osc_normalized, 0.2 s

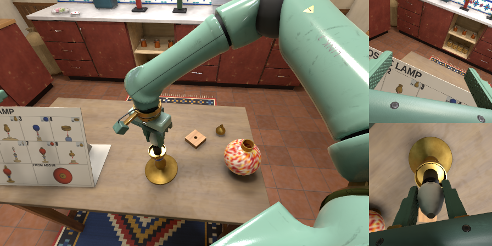R 452 -89 196, 0 0 -100, 82 57 0, 34. L 646 296 357, 96 -16 -25, -16 -99 1, 110. Base. Camera 129 -35 618, 61 -30 -74, -44 -90 0

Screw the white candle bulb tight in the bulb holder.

[0.000, 0.000, 0.000, 0.000, 0.000, 0.000, -0.13, 0.000, 0.000, 0.000, 0.000, 0.000, 0.000, -1.00, 0.000, 0.000, 0.000]
